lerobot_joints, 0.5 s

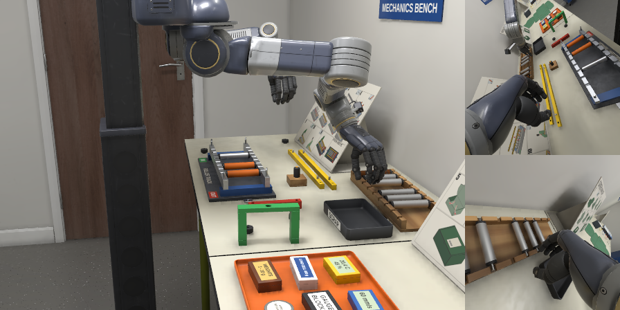R joints 22 84 -113 90 55 -96 132, 497 -179 75, -2 -9 -100, 53 -85 7, 37, tips 15 21 124, 21 73 125, 4 73 125, -13 73 121, -27 75 109. L joints 79 82 -83 94 118 -84 -70, 401 301 203, 0 0 -100, -9 100 0, 26, tips 15 -26 125, 21 -67 126, 4 -67 125, -13 -68 122, -27 -69 109. Torso joints 613. Base. Camera -125 -1363 511, 21 94 -28, 98 -22 -2
{"right_j1.pos": 22.2, "right_j2.pos": 84.3, "right_j3.pos": -113.2, "right_j4.pos": 89.9, "right_j5.pos": 54.7, "right_j6.pos": -96.3, "right_j7.pos": 131.6, "right_grip.pos": 38, "right_thumb_x.pos": 14.7, "right_thumb_y.pos": 21.3, "right_thumb_z.pos": 124.3, "right_index_x.pos": 21.2, "right_index_y.pos": 72.9, "right_index_z.pos": 125.1, "right_middle_x.pos": 4.0, "right_middle_y.pos": 72.8, "right_middle_z.pos": 125.4, "right_ring_x.pos": -12.6, "right_ring_y.pos": 73.3, "right_ring_z.pos": 121.3, "right_little_x.pos": -27.2, "right_little_y.pos": 75.2, "right_little_z.pos": 109.5, "left_j1.pos": 78.8, "left_j2.pos": 82.3, "left_j3.pos": -83.1, "left_j4.pos": 93.6, "left_j5.pos": 117.6, "left_j6.pos": -84.4, "left_j7.pos": -70.3, "left_grip.pos": 27, "left_thumb_x.pos": 14.9, "left_thumb_y.pos": -26.3, "left_thumb_z.pos": 124.6, "left_index_x.pos": 21.1, "left_index_y.pos": -67.1, "left_index_z.pos": 125.8, "left_middle_x.pos": 4.4, "left_middle_y.pos": -66.8, "left_middle_z.pos": 125.3, "left_ring_x.pos": -12.8, "left_ring_y.pos": -67.5, "left_ring_z.pos": 121.9, "left_little_x.pos": -27.0, "left_little_y.pos": -69.3, "left_little_z.pos": 109.0, "t1.pos": 612.8, "forward.pos": 0.0, "left.pos": 0.0, "turn_left.pos": 0.0}

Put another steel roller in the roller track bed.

{"right_j1.pos": 20.3, "right_j2.pos": 82.3, "right_j3.pos": -111.5, "right_j4.pos": 71.5, "right_j5.pos": 59.7, "right_j6.pos": -100.1, "right_j7.pos": 135.4, "right_grip.pos": 38, "right_thumb_x.pos": 14.8, "right_thumb_y.pos": 21.1, "right_thumb_z.pos": 124.3, "right_index_x.pos": 21.2, "right_index_y.pos": 73.1, "right_index_z.pos": 125.1, "right_middle_x.pos": 4.0, "right_middle_y.pos": 73.0, "right_middle_z.pos": 124.7, "right_ring_x.pos": -12.6, "right_ring_y.pos": 73.2, "right_ring_z.pos": 121.1, "right_little_x.pos": -27.2, "right_little_y.pos": 75.4, "right_little_z.pos": 109.5, "left_j1.pos": 78.8, "left_j2.pos": 82.5, "left_j3.pos": -82.9, "left_j4.pos": 93.6, "left_j5.pos": 117.8, "left_j6.pos": -84.6, "left_j7.pos": -70.2, "left_grip.pos": 27, "left_thumb_x.pos": 14.9, "left_thumb_y.pos": -25.9, "left_thumb_z.pos": 124.5, "left_index_x.pos": 21.2, "left_index_y.pos": -67.1, "left_index_z.pos": 125.8, "left_middle_x.pos": 4.4, "left_middle_y.pos": -66.8, "left_middle_z.pos": 125.2, "left_ring_x.pos": -12.7, "left_ring_y.pos": -67.6, "left_ring_z.pos": 121.8, "left_little_x.pos": -27.1, "left_little_y.pos": -69.4, "left_little_z.pos": 109.0, "t1.pos": 611.2, "forward.pos": -0.2, "left.pos": 0.0, "turn_left.pos": 0.0}
